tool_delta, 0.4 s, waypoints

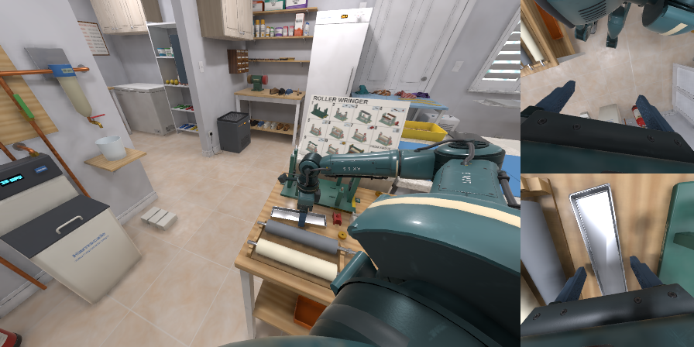R 152 479 438, 0 100 0, 23 0 97, 79. L -241 91 15, 0 100 0, -78 0 -62, 110. Base. Head -39 34. Camera 509, 0 57 82, 100 0 0

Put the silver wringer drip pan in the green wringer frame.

R500500518499501500500 L500500500 B499500500
